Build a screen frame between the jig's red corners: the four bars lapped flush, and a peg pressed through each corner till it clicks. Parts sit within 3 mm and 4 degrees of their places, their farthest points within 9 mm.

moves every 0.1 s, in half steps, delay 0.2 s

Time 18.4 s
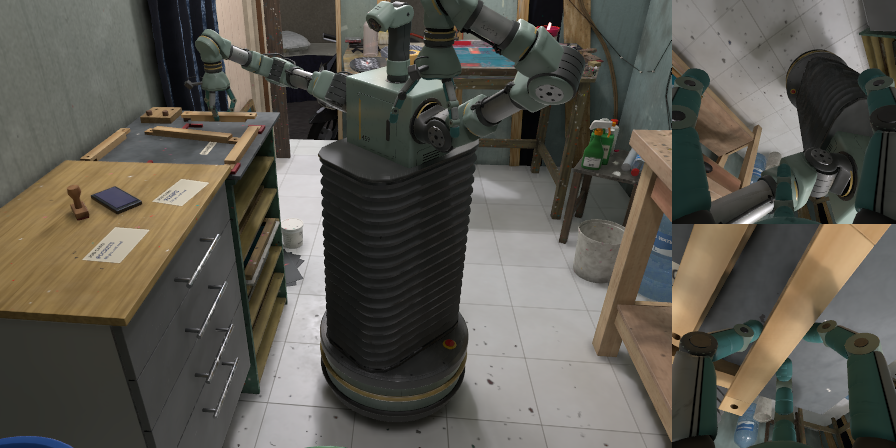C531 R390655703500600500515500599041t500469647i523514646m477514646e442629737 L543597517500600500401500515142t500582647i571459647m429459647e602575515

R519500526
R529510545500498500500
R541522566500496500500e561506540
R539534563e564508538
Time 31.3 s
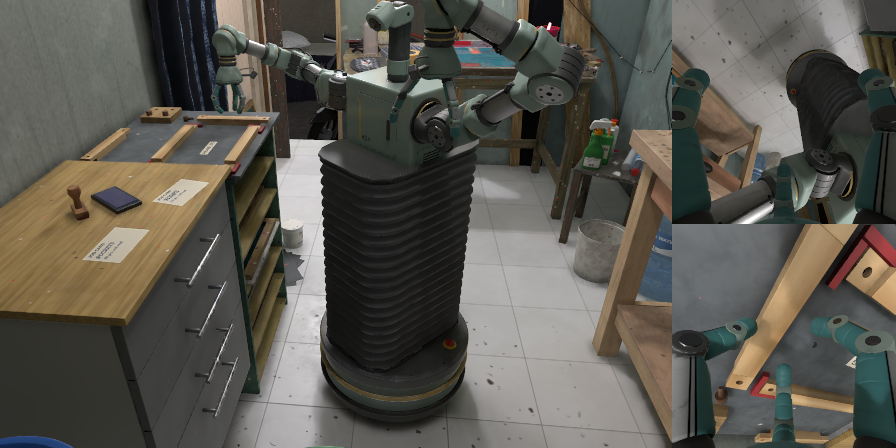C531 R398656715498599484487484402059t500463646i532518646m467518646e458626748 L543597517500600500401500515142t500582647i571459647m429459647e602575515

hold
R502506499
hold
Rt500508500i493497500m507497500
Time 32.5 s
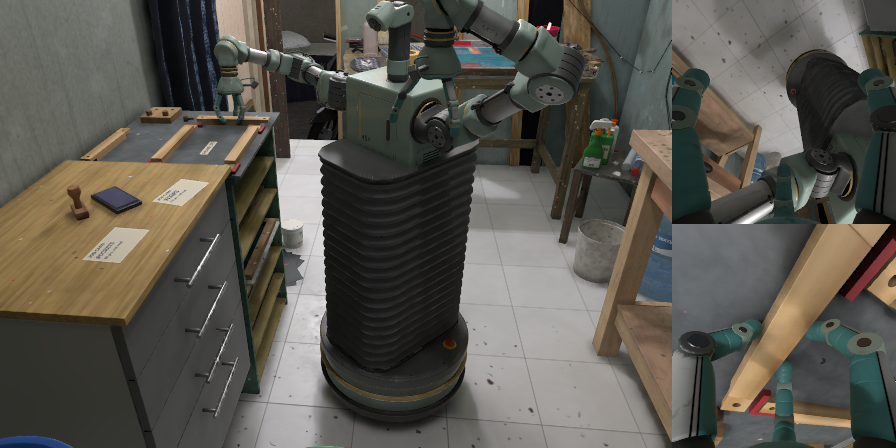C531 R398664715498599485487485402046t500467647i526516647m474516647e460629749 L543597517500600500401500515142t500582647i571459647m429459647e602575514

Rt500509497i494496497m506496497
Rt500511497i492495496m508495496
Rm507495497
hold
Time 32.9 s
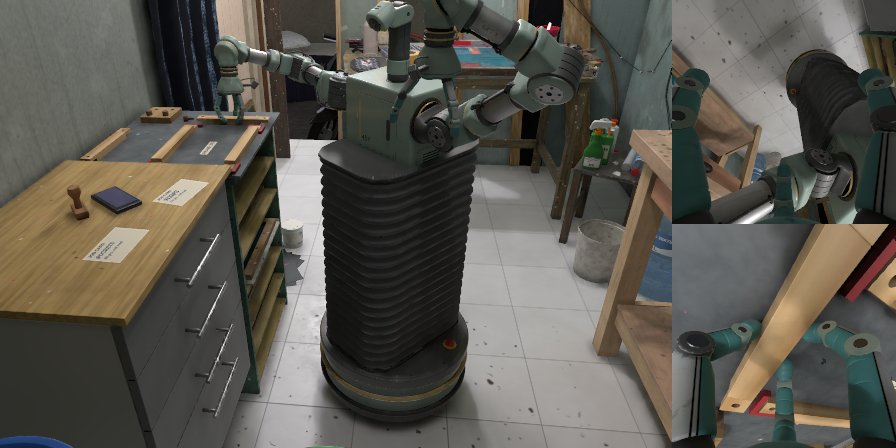C531 R398664715498599485487485402041t500468646i522514646m477514646e460629749 L543597517500600500401500515142t500582647i571459647m429459647e602575514

hold
R502472499
R501450493
R496440459498500501500
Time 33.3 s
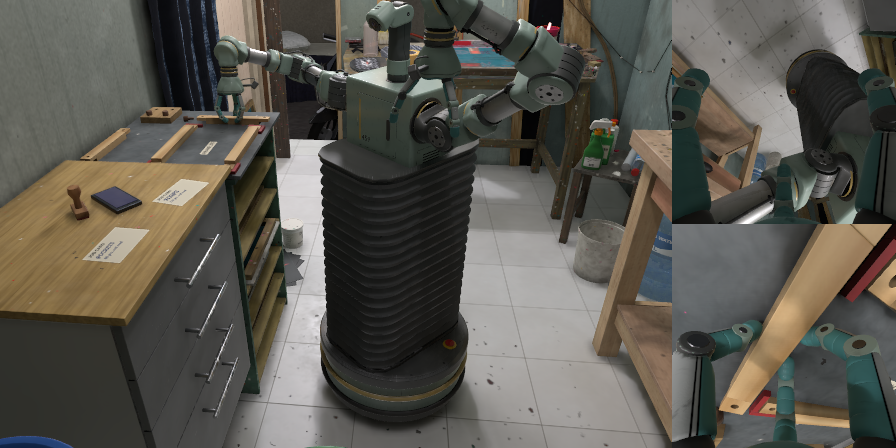C531 R398664715498599485487484402037t500468646i519514644m481514645e460629749 L543597517500600500401500515142t500582647i571459647m429459647e602575515

R489446422497500499500
R484464388497500499500
R480480372496500500500
R480492367496500500500
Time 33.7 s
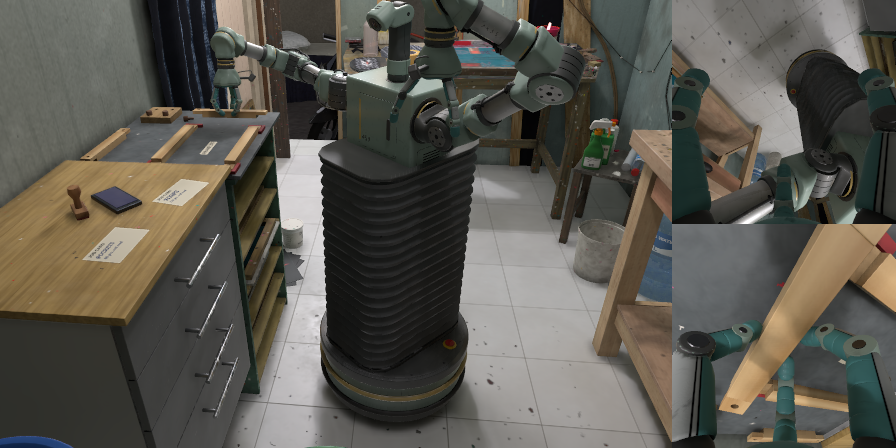C531 R397655707498599484487484402037t500468646i519514644m481514645e456626746 L543597517500600500401500515142t500582647i571459647m429459647e602575515

R480494367495500498500
R480496367495500498500
R479496366
R479496366494500501500
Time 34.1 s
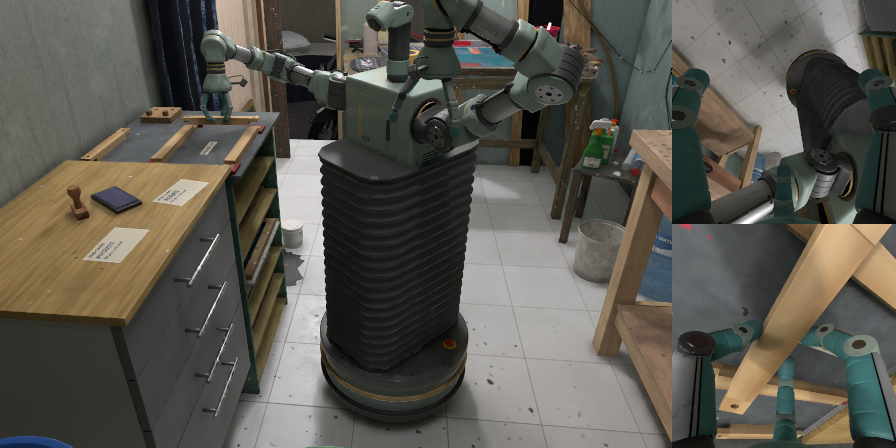C531 R393654683499598481487481403036t500468646i519514644m481514645e443625738 L543597517500600500401500515142t500582647i571459647m429459647e602575515

R479496366494500501500
R479496366494500501500e432488417
R480496367495500498500e432488409
R480496367496500500500e436488405
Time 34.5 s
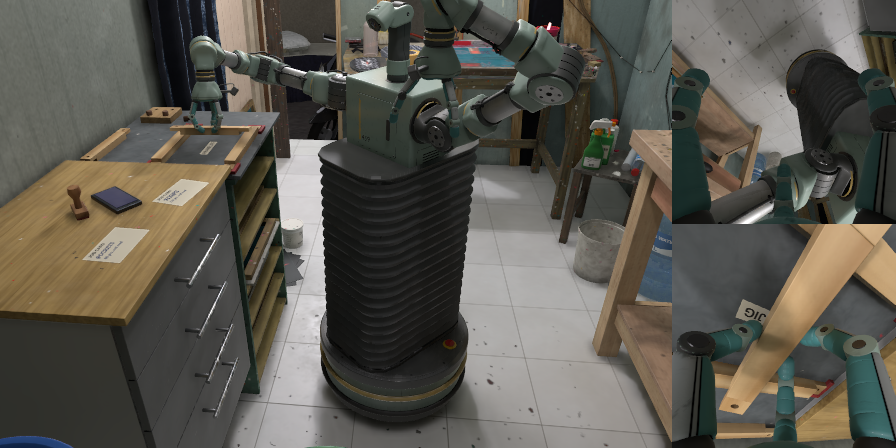C531 R388653659499598479487479403036t500468646i519514644m481514644e430623726 L543597517500600500401500515142t500582647i571459647m429459647e602575515

R478496368496500500500e440492398
R478498368494498501500e446494397
R480500376
R485506401496500500500
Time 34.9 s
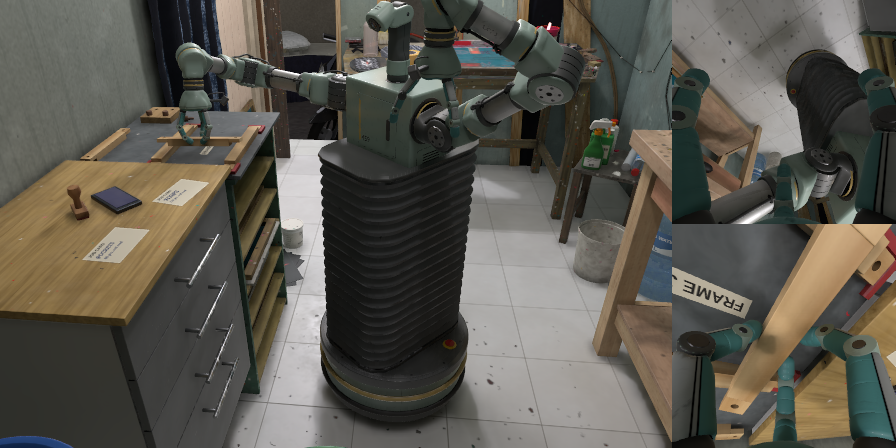C531 R385654636500597476487477404036t500468646i519514644m481514644e418621709 L543597517500600500401500515142t500582647i571459647m429459647e602575515

R490514432
R497510465
R499504487
R502498499498500501500
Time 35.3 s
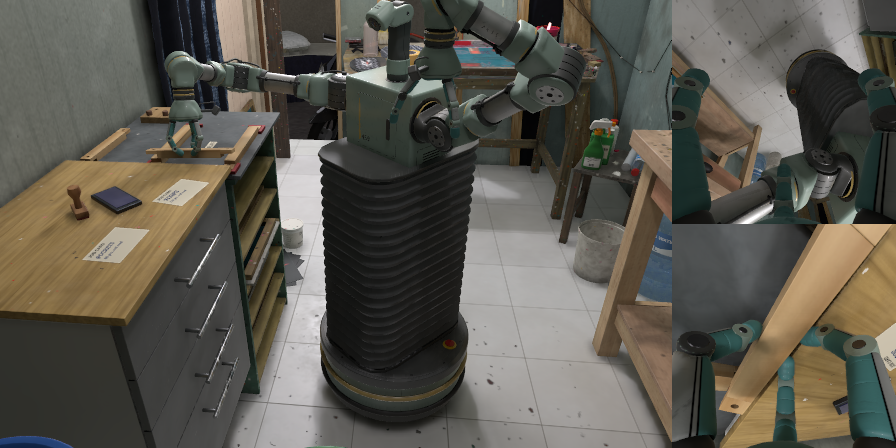C531 R382655619500597475487475404036t500468646i519514644m481514644e412621694 L543597516500600500401500515142t500582647i571459647m429459647e603575514

hold
hold
R502500499504500500500
R503502496511498499500
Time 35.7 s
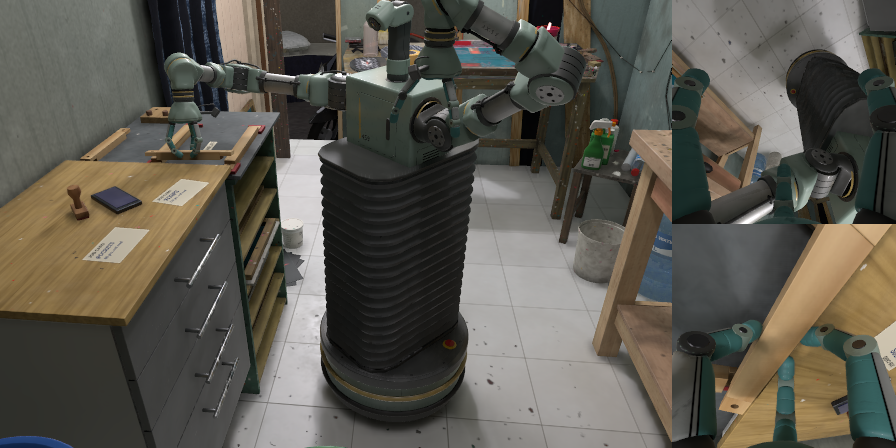C531 R382656618500597474487474404036t500468646i519514644m481514644e411622693 L543597517500600500401500515142t500582647i571459647m429459647e603575514

R503512496515498499500
R504520498515498499500
R503522501
R501516502504500500500
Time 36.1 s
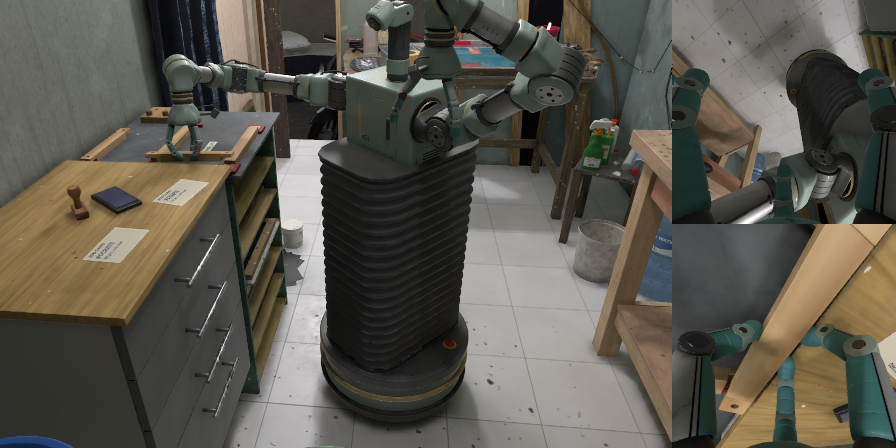C531 R382657617500598480488480403036t500468646i519514644m481514644e411621690 L543597517500600500401500515142t500582647i571459647m429459647e603575514

R496510502
R492506502
R494504501500500504500
R496504502501500506500
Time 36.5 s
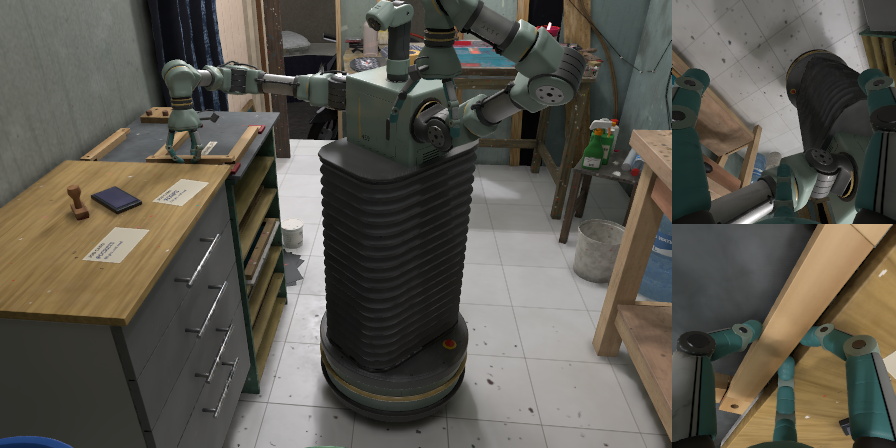C531 R381661618501599483488483402036t500468646i519514644m481514644e410621689 L543597517500600500401500515142t500582647i571459647m429459647e603575514

R503502505
R504502507
R504504507503502501500
R504506503507500501500
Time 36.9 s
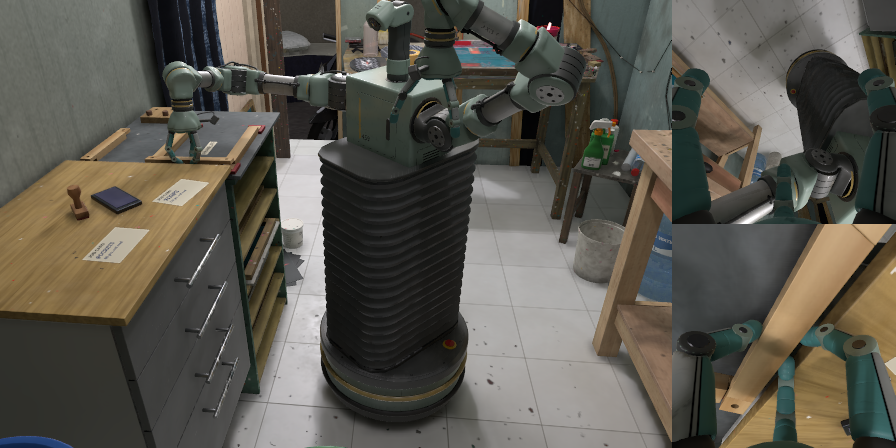C531 R381662618498599484488483402036t500468646i519514644m481514644e410622689 L543597517500600500401500515142t500582647i571459647m429459647e603575514

R504510500507500501500
R504510498506500499500
R504508500
R503502501
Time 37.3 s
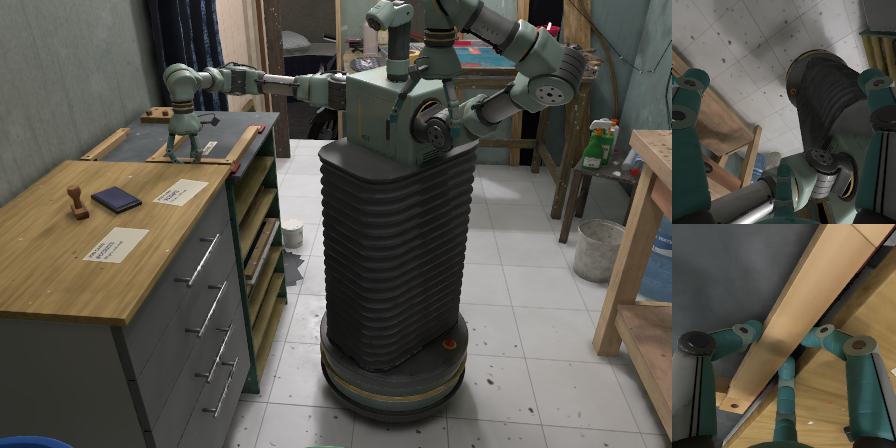C531 R381663618498599487488487402036t500469646i518515644m481514645e410622689 L543597517500600500401500515142t500582647i571459647m429459647e603575514

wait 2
Rt500506498i498496499m502496499
Rt500502500i499499500m501499500
Rt500499500i501500500m499500500
Rt500498500i502501500m498501500
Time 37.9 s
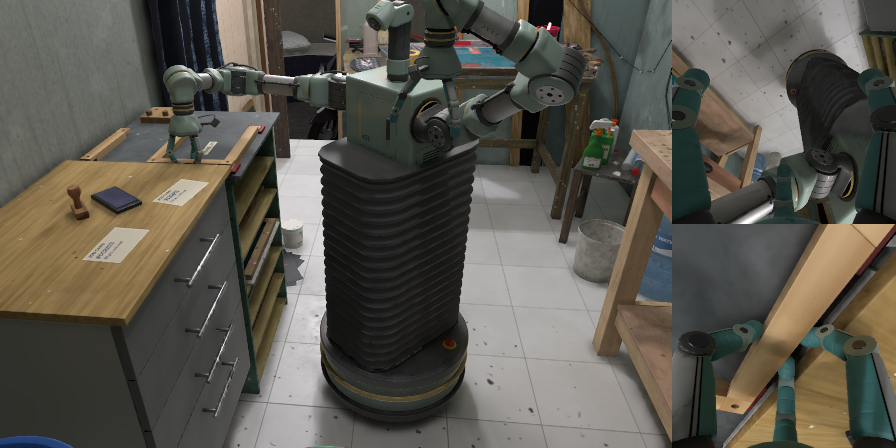C531 R381664618498599488488488402036t500469646i518514644m481514645e410622688 L543597517500600500401500515142t500582647i571459647m429459647e603575514

R502500499t500497500i503501500m497501500
Rt500496500i505502500m495502500
Ri511504501m490504501
Rt500499500i514504502m487504502
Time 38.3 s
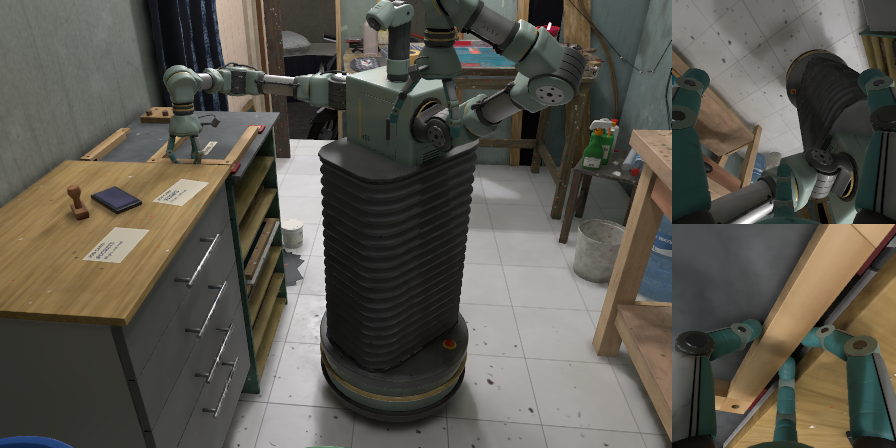C531 R381664618498599488488487402039t500467647i519515644m481515645e410622688 L543597517500600500401500515142t500582647i571459647m429459647e603575514

Ri515504502m485504502
Ri514504502m487504502
R501494497i511504502m490504501
R501476497m493504501
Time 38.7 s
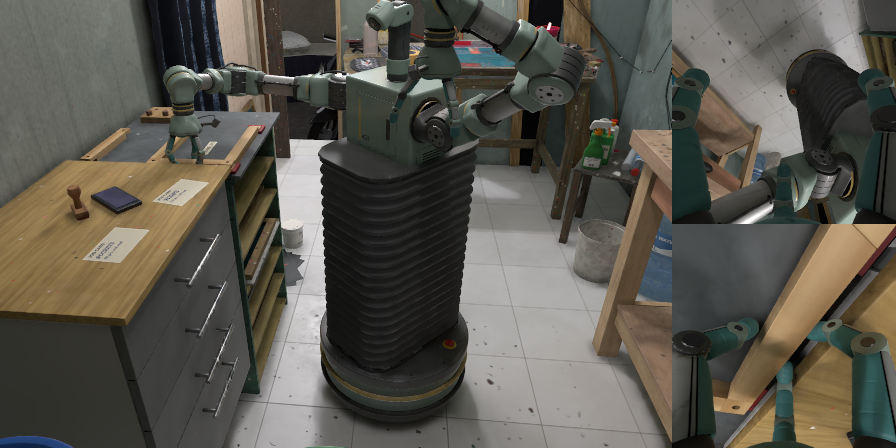C531 R381664618498599488488487402052t500464647i528516645m471516646e410622688 L543597517500600500401500515142t500582647i571459647m429459647e602575514

R503456496t500495500i509507500m491507500
R503440496t500486500i515512499m484512499
R504442500t500479500i517512498m481514498
R503458501t500478500i521515498m477516497
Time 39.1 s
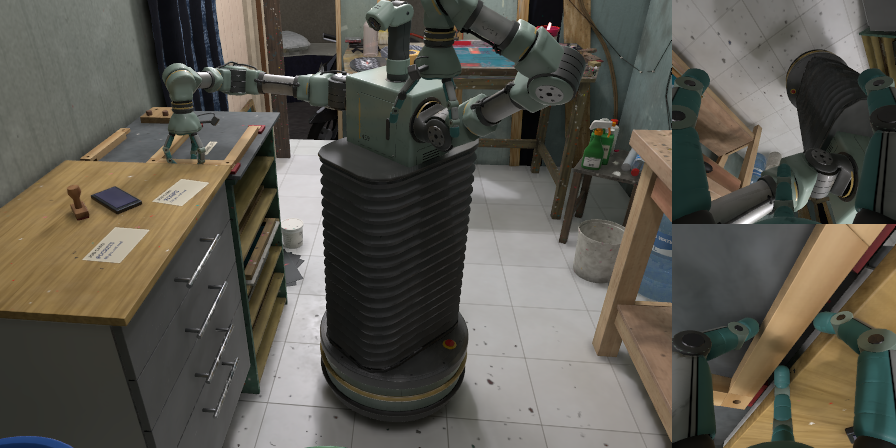C531 R381662618498599488488488402066t500463647i539520647m462519647e410621688 L543597517500600500401500515142t500582647i571459647m429459647e603575514

Ri510507499m490507499
Ri501501501m500501501
Ri496498501m505497502
Ri496498501
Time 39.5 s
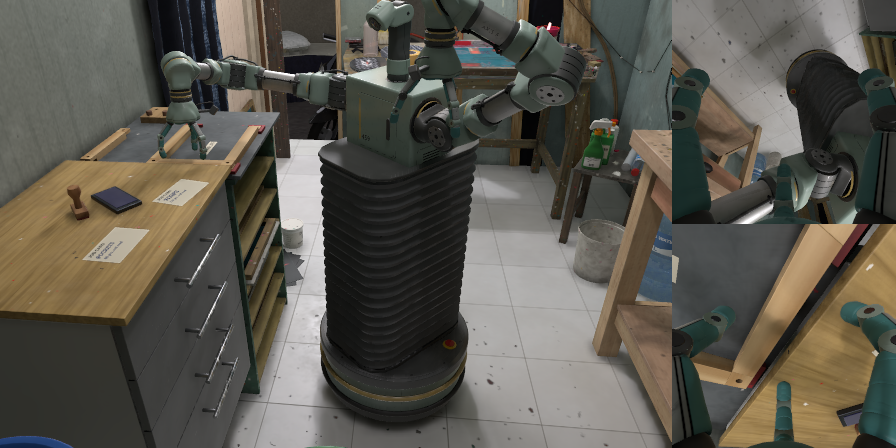C531 R381654618498599488488488401116t500439647i559534646m440535645e410616686 L543597517500600500401500515142t500582647i571459647m429459647e603575514

Rm502498500
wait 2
R504498503
R505498504 B502500500
R506498506 B503501500
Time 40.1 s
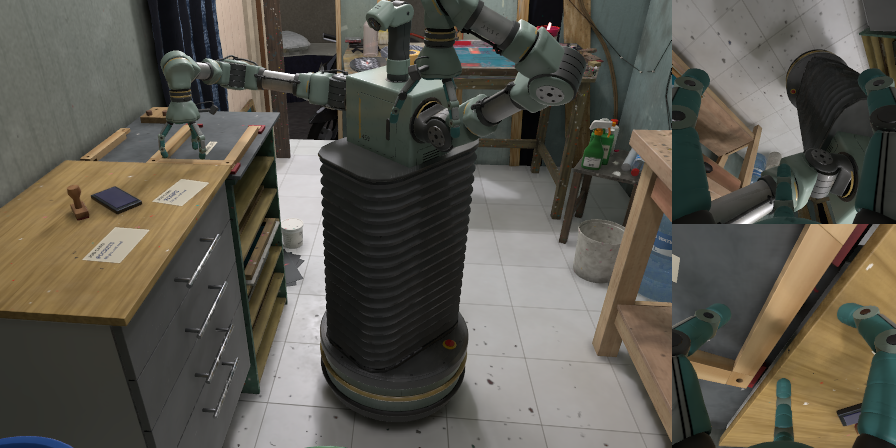C531 R381654618498599488488488401110t500437647i555532647m445531646e410616686 L543597517500600500401500515142t500582647i571459647m429459647e603575514

R506498506 B504501500
R507498508 B504501500
R510496510 B505501500
R512496514 B506501500
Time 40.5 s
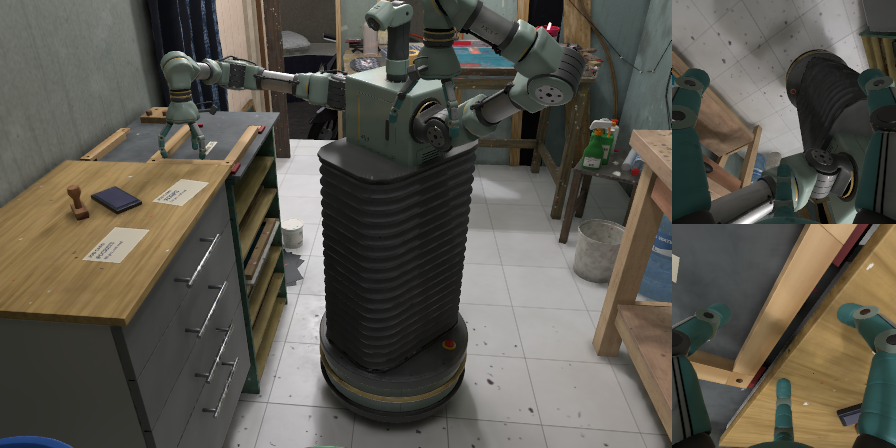C531 R381654618498599488488488401110t500437647i555532647m445531646e410616686 L542597516500600500401500515142t500582647i571459647m429459647e602575513

R514496513 B507501500
R512498514 B508501500
R513498516 B508502500
R517498518 B509502500
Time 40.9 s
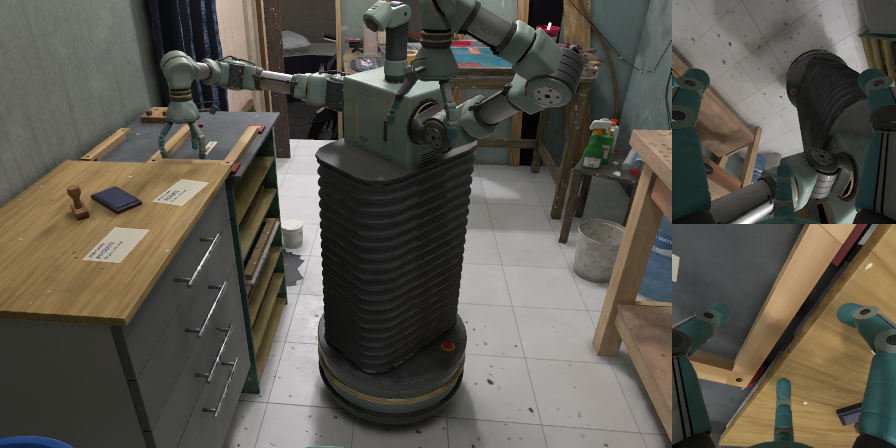C531 R381654618498599488488488402110t500437647i555532647m445531646e408617687 L541597514500600500401500515142t500582647i571459647m429459647e600575512

R520498519 B510502499
R520498521 B511502499
R519498522 B511503500
R520498523 B511503500
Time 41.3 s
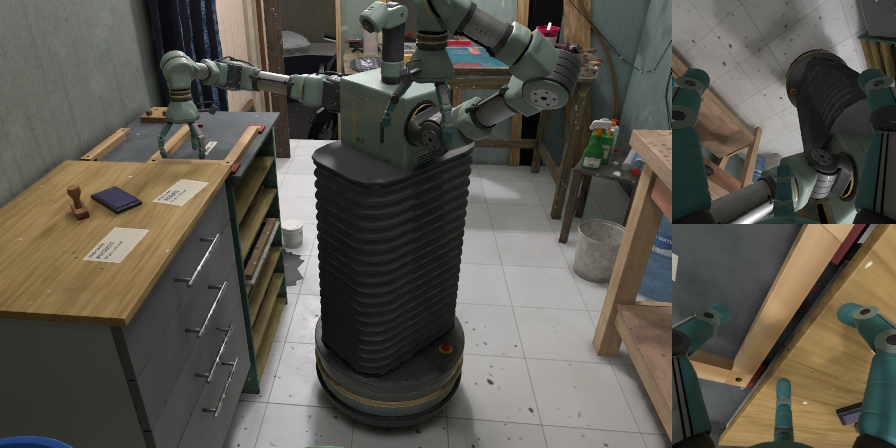C531 R381654618498599488488488402110t500437647i555532647m445531646e407617687 L538597511500600500401500515142t500582647i571459647m429459647e597575508

R522496524 B512502500
R523496526 B513502500
R523498526 B514503500
R523498526 B514503499
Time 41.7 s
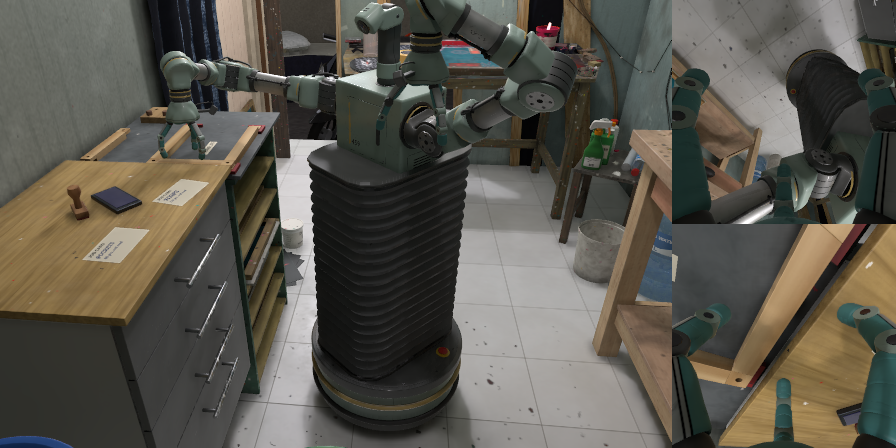C531 R381654618498599488488488402110t500437647i555532647m445531646e405618688 L535597507500600500401500515142t500582647i571459647m429459647e594575504

R526498527 B515503499
R527498529 B515503500
R527498529 B515503500
R528498530 B516503500
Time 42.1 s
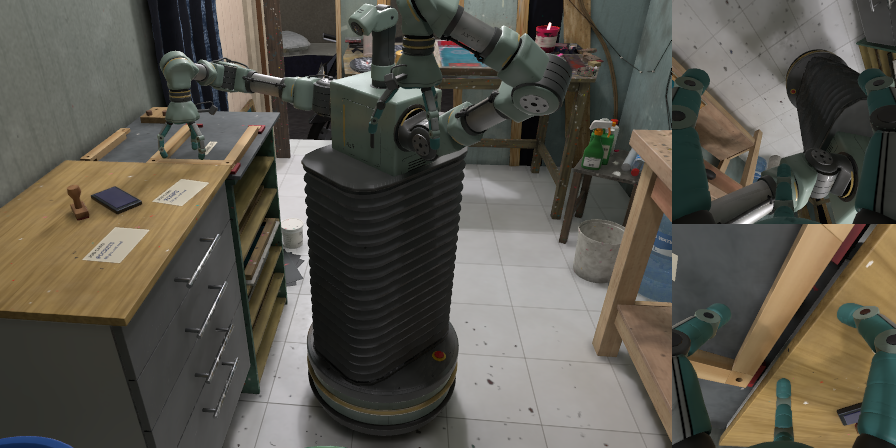C531 R381654618498599488488488402110t500437647i555532647m445531646e403618688 L530597502500600500401500515142t500582647i571459647m429459647e590575499

R528496530500498500500 B516504500
R528498530 B516504500
R530496529 B517503499
R530496534 B517503499
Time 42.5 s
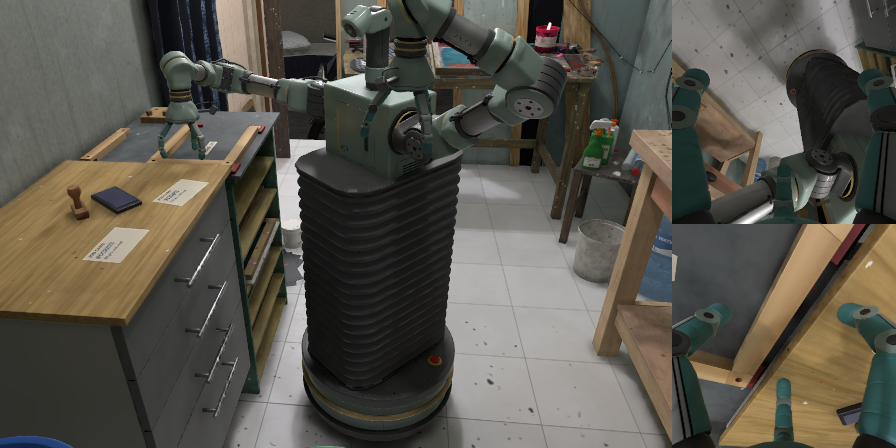C531 R381654617498599488488488402110t500437647i555532647m445531646e401619688 L526597497500600500401500515142t500582647i571459647m429459647e586575494

R527498533 B517503500
R530498534 B517504500
R531498531 B517504499
R531498531 B517504499
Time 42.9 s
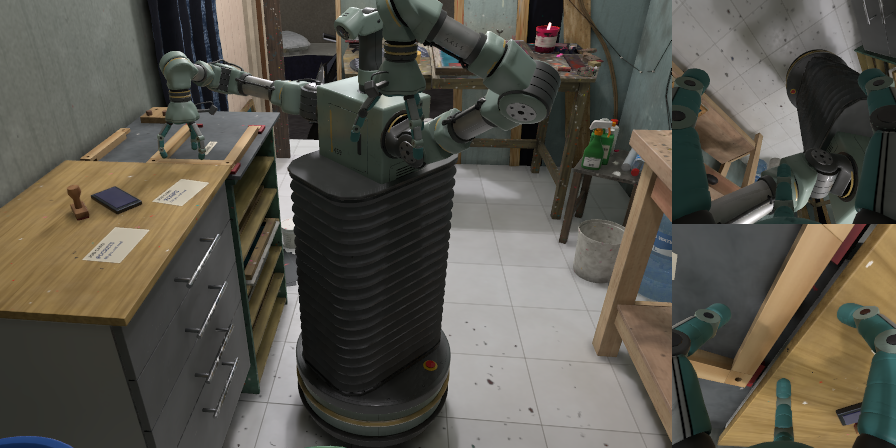C531 R381654617498599488488488401110t500437647i555532647m445531646e400620688 L521597491500600500401500516142t500582647i571459647m429459647e580575488

R531496531 B517503500
R529498532 B517503500
R530498534 B517503500
R530498534 B517504499
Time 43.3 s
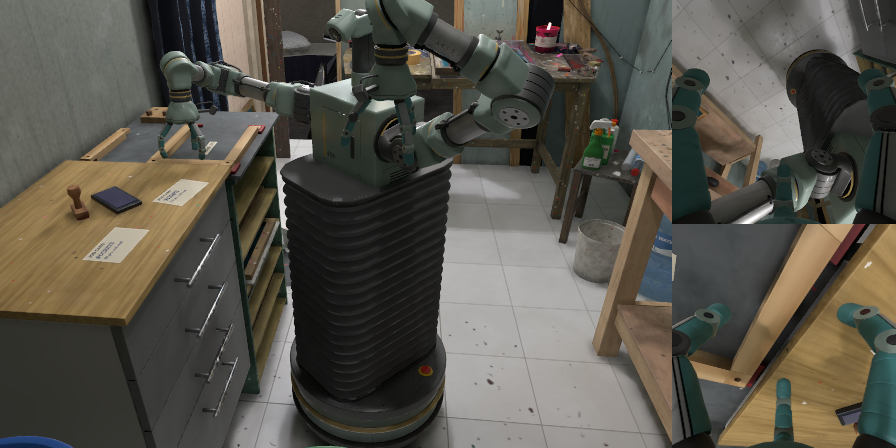C531 R381654617498599488488488401110t500437647i555532647m445531646e399621688 L516597485500600500401500516142t500582647i571459647m429459647e575575482

R529498532 B516504499
R528496530 B516503500
R528496530 B516503500
R528498530 B516503500
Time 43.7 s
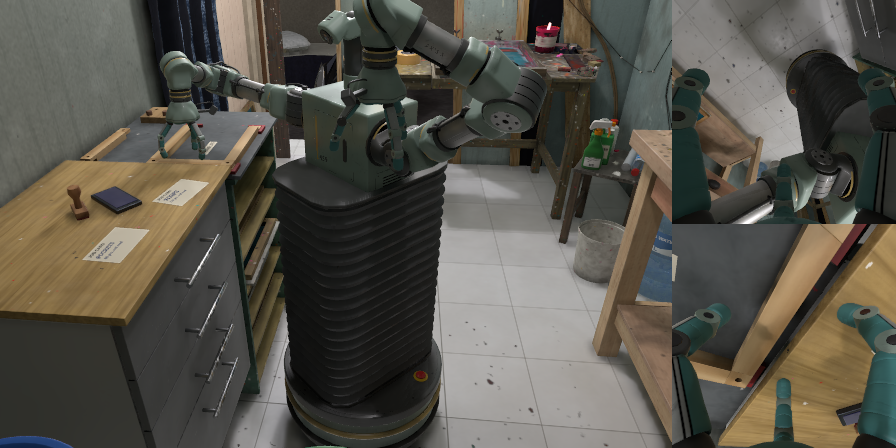C531 R381654617498599488488488402110t500437647i555532647m445531646e398622688 L511597480500600500401500516142t500582647i571459647m429459647e570575477

R527498529 B515503499
R526498527 B515503500
R526498527 B514503500
R526498527 B514503500
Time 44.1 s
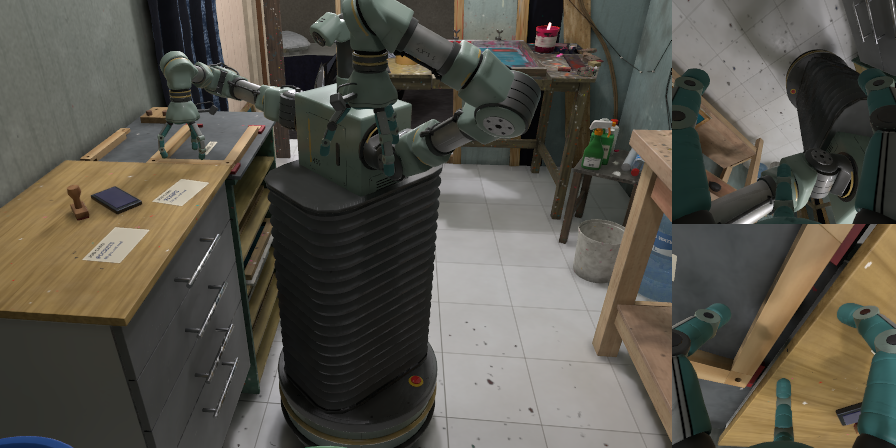C531 R381654617498599488488488402110t500437647i555532647m445531646e398622688 L506597474500600500401500516142t500582647i571459647m429459647e566575471

R523498526 B513503499
R523498526 B513503499
R522498524 B512502500
R521496522e515508515 B512502500
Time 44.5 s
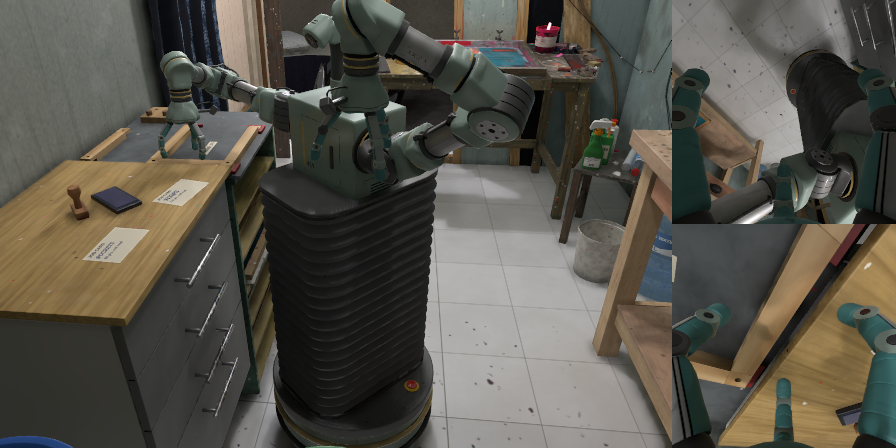C531 R381654617498599488488488402110t500437647i555532647m445531646e399623687 L502597470500600500401500516142t500582647i571459647m429459647e562575466

R519498522e514510513 B511502500
R518498520 B510502500
R517498518 B509502500
R519496517 B509502500
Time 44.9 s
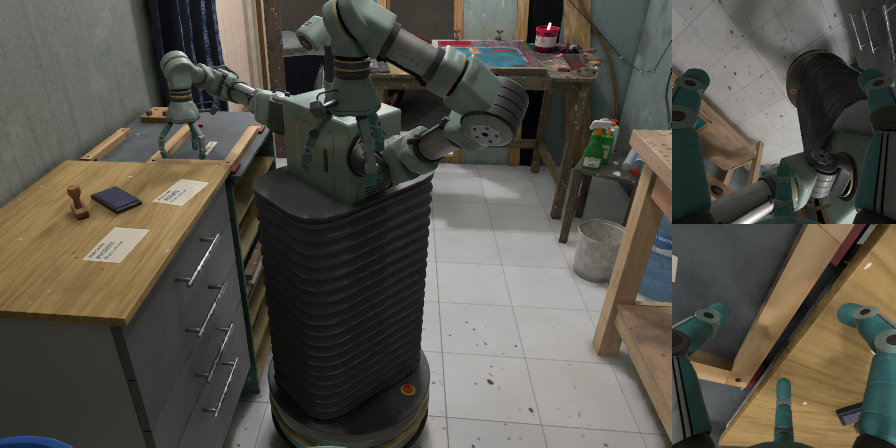C531 R381654618498599488488488402110t500437647i555532647m445531646e399625686 L499597466500600500401500516142t500582647i571459647m429459647e558575463

R516496516 B508502499
R514498513500498500500 B507502499
R512498514 B507501500
R511498512 B506501500
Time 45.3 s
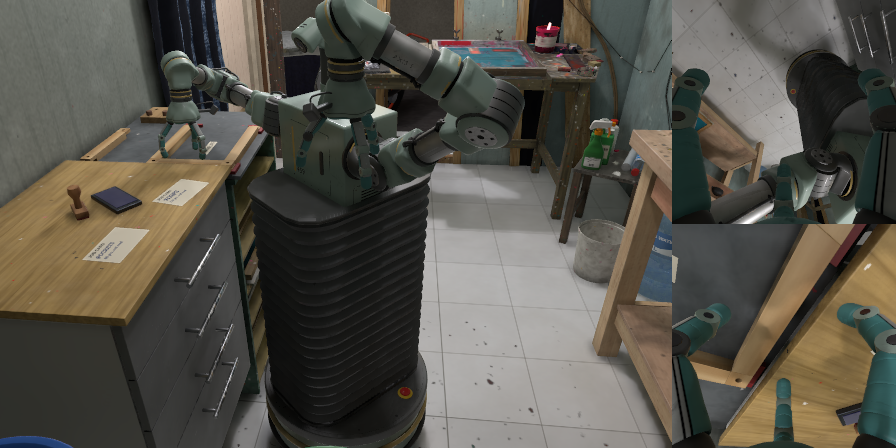C531 R381654618498599488488488402110t500437647i555532647m445531646e399626686 L496597463500600500401500516142t500582647i571459647m429459647e556575460

R510498510 B505501500
R509498509 B504501500
R508498507
B502500500
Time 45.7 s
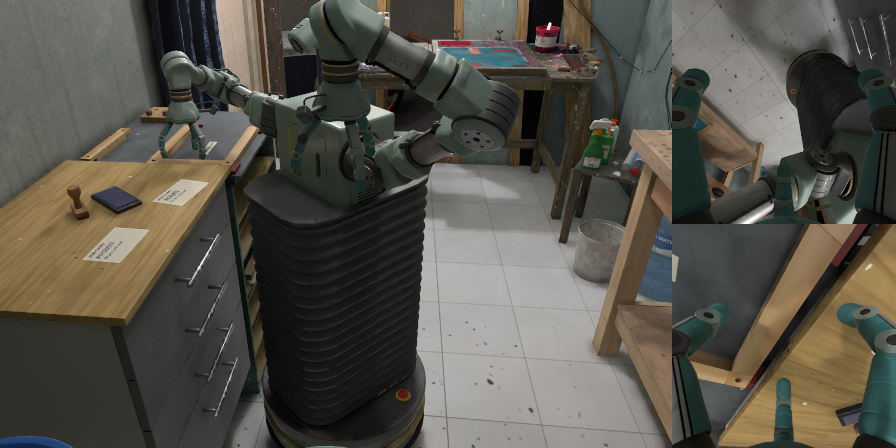C531 R381654618498599488488488401110t500437647i555532647m445531646e400626685 L494597461500600500401500516142t500582647i571459647m429459647e554575458

R505498504
hold
R503498501
hold
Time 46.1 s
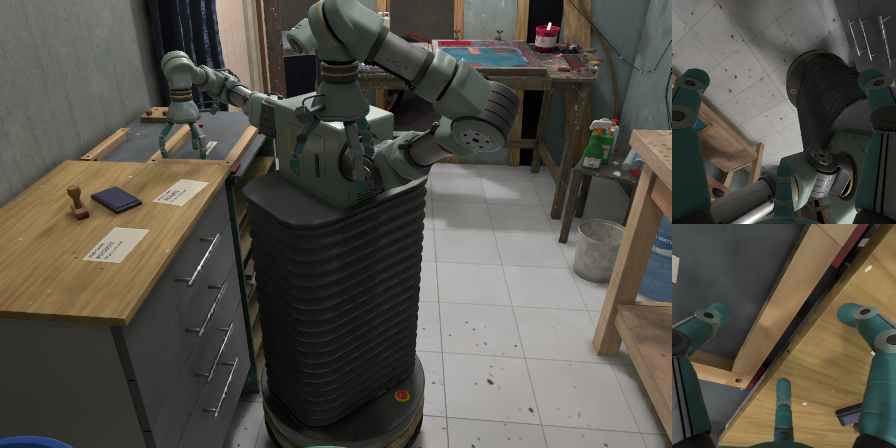C531 R381654618498599488489488401110t500437647i555532647m445531646e400626685 L494597460500600500401500516142t500582647i571459647m429459647e553575457

hold
hold
R499498503500502500500
R483498511500512500500
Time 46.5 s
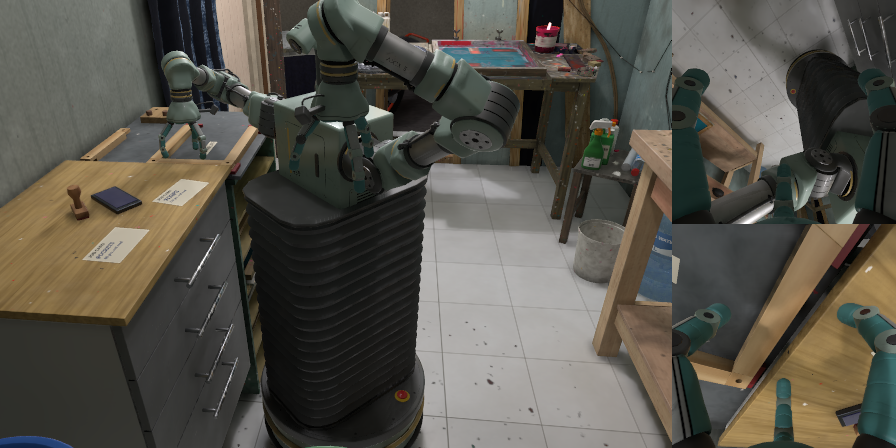C531 R382654618498599488488488401110t500437647i555532647m445531646e400627685 L494597460500600500401500516142t500582647i571459647m429459647e553575457

R462498523502524499500
R435496540503540496500
R412496553503552496500
R397498561504560498500
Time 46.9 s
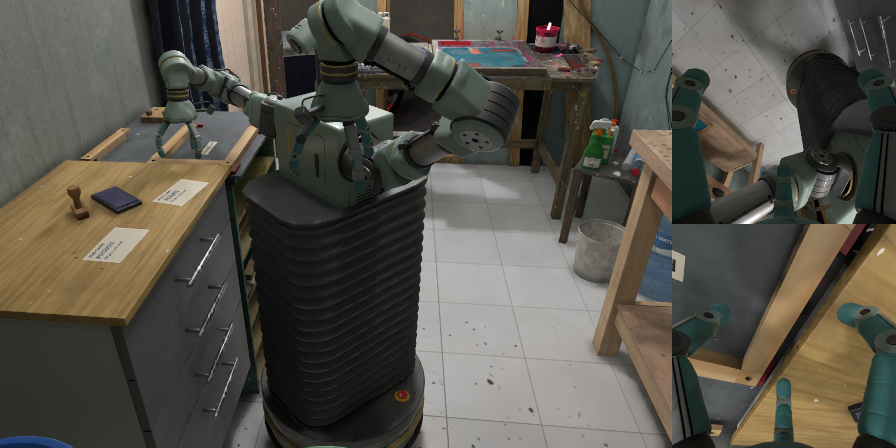C531 R377654620498599488480488403110t500437647i555532647m445531646e401627686 L494597460500600500401500516142t500582647i571459647m429459647e553575457

R392498566504564498500
R391498567504566498500
R390498565504568498500
R391498564504568500500
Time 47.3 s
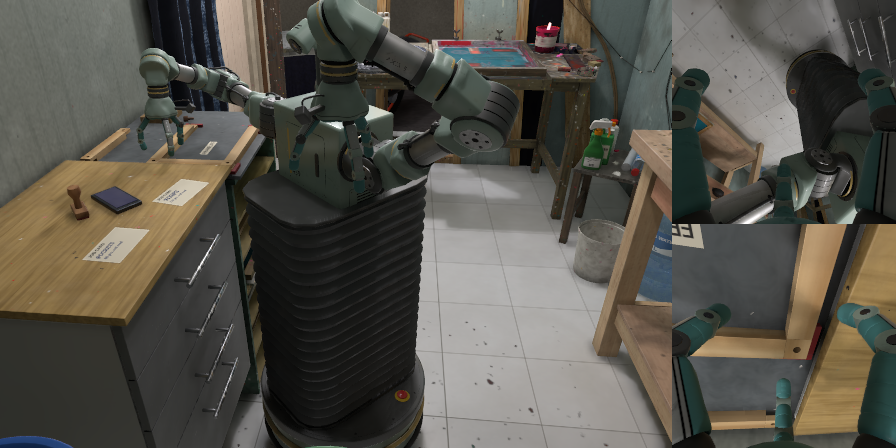C531 R359654631497600491446491416110t500437647i555532647m445531646e401626686 L494597460500600500401500516142t500582647i571459647m429459647e553575457

R390496565504568500500
R390496565504566503500
R390496565504566503500
R390496565504566503500
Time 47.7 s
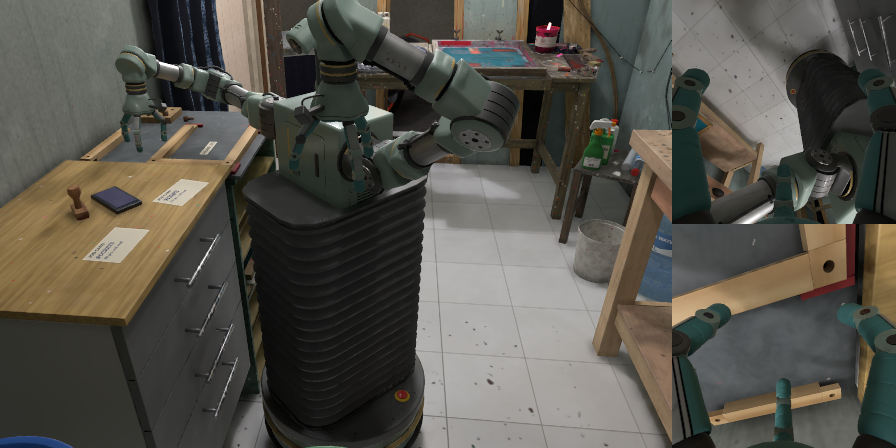C531 R339654642496600494417493445110t500437647i555532647m445531646e396624682 L494597460500600500401500516142t500582647i571459647m429459647e553575457

R389496563504568503500
R392496561502566504500e435486431
R397496558502562504500e438474424
R415494549502552504500e447464429
